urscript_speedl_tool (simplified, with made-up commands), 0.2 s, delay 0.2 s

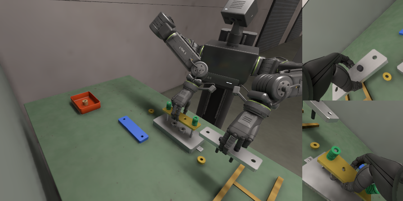R 153 419 541, 1 100 0, -74 0 -67, 43, tips 13 11 105, 20 66 105, 6 67 105, -9 36 47, -18 35 43. L 258 359 331, 0 100 0, 75 0 66, 43, tips 13 -11 105, 20 -67 105, 6 -67 105, -8 -36 47, -18 -35 42. Camera 1368, 4 54 84, 100 -7 0

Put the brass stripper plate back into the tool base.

right: speedl(in_tool([-0.005, 0.002, 0.024, 0.00, 0.00, 0.00]), a=5)
right: rq_move(165)
right: set_thumb([0.000, 0.000, 0.000])
right: set_index([0.000, 0.000, 0.000])
right: set_middle([0.000, 0.000, 0.000])
right: set_ring([0.000, 0.000, 0.000])
right: set_little([0.000, 0.000, 0.000])
left: speedl(in_tool([0.000, 0.000, 0.000, 0.00, 0.00, 0.00]), a=5)
left: rq_move(166)
left: set_thumb([0.000, 0.000, 0.000])
left: set_index([0.000, 0.000, 0.000])
left: set_middle([0.000, 0.000, 0.000])
left: set_ring([0.000, 0.000, 0.000])
left: set_little([0.000, 0.000, 0.000])
